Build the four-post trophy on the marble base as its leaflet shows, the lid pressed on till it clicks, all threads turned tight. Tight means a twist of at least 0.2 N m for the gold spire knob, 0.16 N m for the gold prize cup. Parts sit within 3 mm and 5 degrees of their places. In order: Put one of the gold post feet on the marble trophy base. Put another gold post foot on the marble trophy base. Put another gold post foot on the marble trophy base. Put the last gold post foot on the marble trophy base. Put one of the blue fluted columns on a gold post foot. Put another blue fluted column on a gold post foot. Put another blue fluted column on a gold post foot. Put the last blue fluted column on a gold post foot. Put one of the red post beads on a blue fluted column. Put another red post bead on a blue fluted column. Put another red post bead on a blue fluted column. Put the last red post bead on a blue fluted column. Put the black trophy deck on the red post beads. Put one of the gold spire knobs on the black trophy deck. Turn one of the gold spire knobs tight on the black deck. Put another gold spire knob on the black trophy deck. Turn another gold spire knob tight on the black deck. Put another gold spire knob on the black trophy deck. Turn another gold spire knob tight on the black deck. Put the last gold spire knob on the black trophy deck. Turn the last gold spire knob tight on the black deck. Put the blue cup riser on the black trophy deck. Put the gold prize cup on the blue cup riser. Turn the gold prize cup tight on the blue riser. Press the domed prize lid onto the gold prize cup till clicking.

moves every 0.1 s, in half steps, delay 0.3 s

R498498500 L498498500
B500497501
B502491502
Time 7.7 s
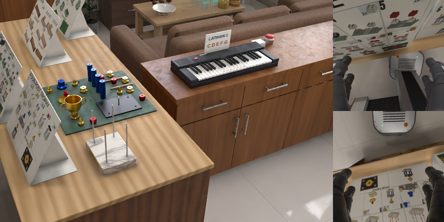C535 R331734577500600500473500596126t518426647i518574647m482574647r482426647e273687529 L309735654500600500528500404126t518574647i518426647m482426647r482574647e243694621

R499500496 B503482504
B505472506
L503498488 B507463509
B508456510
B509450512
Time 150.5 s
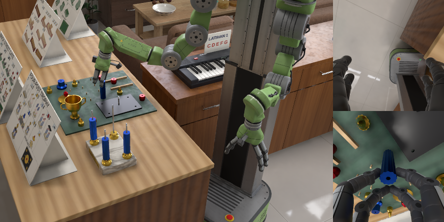C535 R424770690478597503489500401021t518482646i518518646m482507646r482497646e513726679 L583758545500600500422500562126t518574647i518426647m482426647r482574647e619717610

R503454497
R503442478500494500500
R502440457500486498500
R499444432499482498500
R498450411499478498500
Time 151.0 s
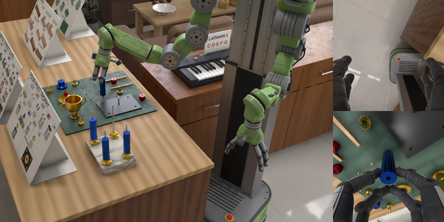C535 R425762688477597502491500400021t518482646i518518646m482507646r482497646e512724678 L583758546500600500422500562126t518574647i518426647m482426647r482574647e619717610

R502452404500478498500
R506452405500478500500
R510452406498478500500
R514452407498478500500
R517450408498478500500
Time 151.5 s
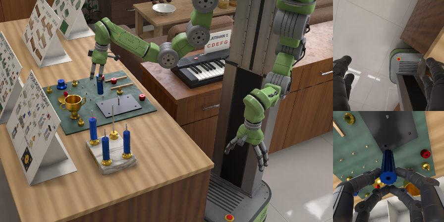C535 R424748665478598499510501401021t518482646i518518646m482507646r482497646e508720672 L583758545500600500422500562126t518574647i518426647m482426647r482574647e619717610

R521450408500478500500
R525448409500478500500
R531448413498476500500
R535448414498476500500
R536448416498478500500
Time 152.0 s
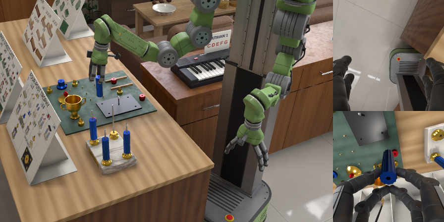C535 R429735639479598494531501405021t518482646i518518646m482507646r482497646e505713663 L584758545500600500422500562126t518574647i518426647m482426647r482574647e619717610

R542448417498478500500
R546450418498478500500
R547452421500478500500
R547458423500478502500
R539482439498482501500
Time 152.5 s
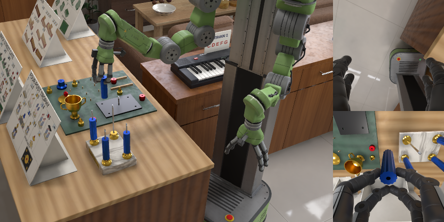C535 R440721615481598489550500414021t518482646i518518646m482507646r482497646e507703654 L584758545500600500422500562126t518574647i518426647m482426647r482574647e619717610

R528506461498488500500
R514510483498494500500
hold
Re516462512
hold
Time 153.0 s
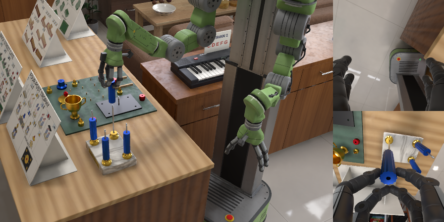C535 R448718601482597487562501422021t518482646i518518646m482507646r482497646e510700649 L584759545500600500422500562126t518574647i518426647m482426647r482574647e619717610

hold
hold
R502500500
R502506500
R501508502
R501508502
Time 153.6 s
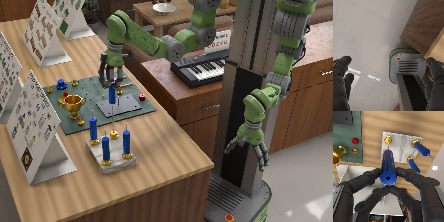C535 R448718601482597486562500422021t518482646i518518646m482507646r482497646e510700649 L584758545500600500422500562126t518574647i518426647m482426647r482574647e619717610

R501510502e501502502
R502510500e503500503
R502510500e501502502
R503510503e501504502
R503506503e501502502
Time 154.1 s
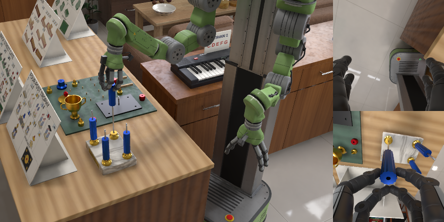C535 R448721601482597486562500422021t518482646i518518646m482507646r482497646e510701649 L584758545500600500422500562126t518574647i518426647m482426647r482574647e619717611

Re498500500
hold
hold
hold
R502522500e503510503
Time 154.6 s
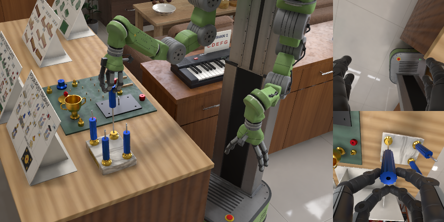C535 R448722601482597486562500422021t518482646i518518646m482507646r482497646e511702650 L584758545500600500422500562126t518574647i518426647m482426647r482574647e619717610

R502546500e510522509
R501558502e514528509
R501560502
R501564502
R502564500
R502562500
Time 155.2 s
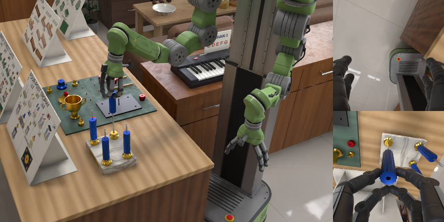C535 R448733601482597486562500422021t518482646i518518646m482507646r482497646e514708652 L584758545500600500422500562126t518574647i518426647m482426647r482574647e619718610

R501560502
R501554502
R501544502
R501532502
R501520502t500510496i500486495m500485493r500515492
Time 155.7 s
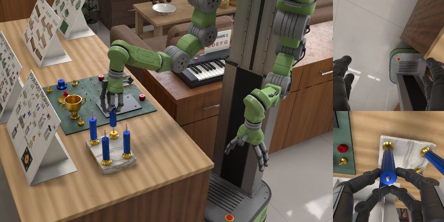C535 R448750601482597486562500422021t518482646i518518646m482507646r482497646e517716654 L584758545500600500422500562126t518574647i518426647m482426647r482574647e619718610

R502510500t500503499i500495499m500495498r500505498
Rt500499500i500501500m500501500r500499500
Rt500499500i500501500m500501500r500499500
Rt500498500i500502500m500502500r500498500
Rt500498500i500502500m500502500r500498500
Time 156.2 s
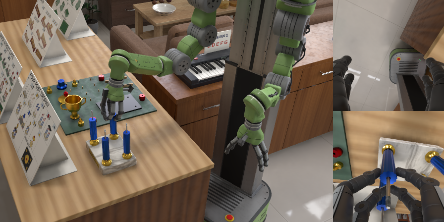C535 R448757601482597486562500422022t518481646i518519646m482508646r482496646e518718655 L584758545500600500422500562126t518574647i518426647m482426647r482574647e619718610

Rt500494500i500505500m500507500r500493500
Rt500489500i500511500m500518500r500482500
Rt500489500i500511500m500518500r500478500
Rt500494500i500506500m500514500r500482500
Rt500499500i500501500
Rt500503500
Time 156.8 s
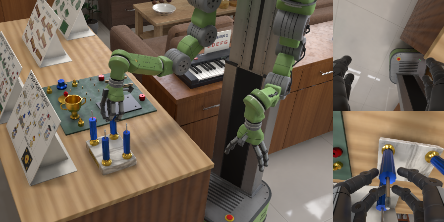C535 R448757601482597486562500422040t518471646i518527647m482520647r482484647e518718655 L584758545500600500422500562126t518574647i518426647m482426647r482574647e619718610

hold
Ri500499500
hold
hold
R501468502
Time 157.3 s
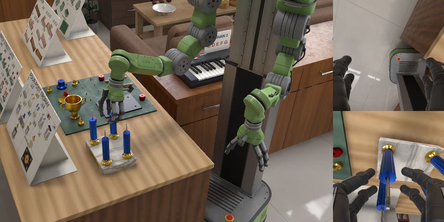C535 R448757601482597486562500422044t518470646i518530647m482530647r482470647e518718655 L584758545500600500422500562126t518574647i518426647m482426647r482574647e619718610

R501434502
R498412510500504500500
R492408525500508498500i500499500
R481436555500514498500
R470476583500518498500
R463510596502520499500
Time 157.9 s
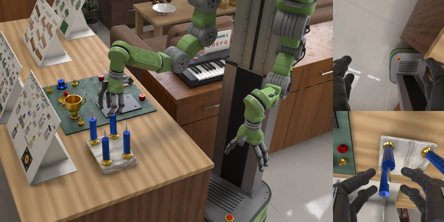C535 R447743602481597486560500420044t518470646i518530647m482530647r482470647e515712654 L584758545500600500422500562126t518574647i518426647m482426647r482574647e619718610

R463528598502520499500
R465534599502520499500
R467534599502518500500
R471534600502518500500
R472532600502520500500
